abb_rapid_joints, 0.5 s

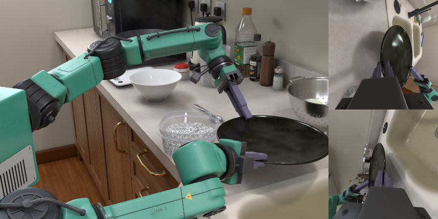R joints 78 -13 -82 37 -63 25 -144, 561 314 1014, 35 86 -36, -2 -38 -92, 4. L joints -33 102 35 54 141 -78 13, 482 538 1013, 58 -45 -68, 44 -53 73, 10. Torso joints 703. Camera 681 -490 1459, -36 85 -38, 93 38 -3
T_ROB_R: MoveAbsJ [78.5,-13.2,-82.1,36.9,-62.9,25.3,-143.6], vmax, fine, tool0;
T_ROB_R: g_MoveTo 3.9;
T_ROB_L: MoveAbsJ [-33.1,102.3,35.5,54.1,140.7,-78.1,13.4], vmax, fine, tool0;
T_ROB_L: g_MoveTo 10.2;
Set_torso [703.4];

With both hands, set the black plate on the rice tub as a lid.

T_ROB_R: MoveAbsJ [81.0,-12.1,-80.6,39.8,-62.3,27.8,-143.8], vmax, fine, tool0;
T_ROB_R: g_MoveTo 0.0;
T_ROB_L: MoveAbsJ [-8.0,85.9,36.1,70.9,114.3,-86.4,30.0], vmax, fine, tool0;
T_ROB_L: g_MoveTo 0.0;
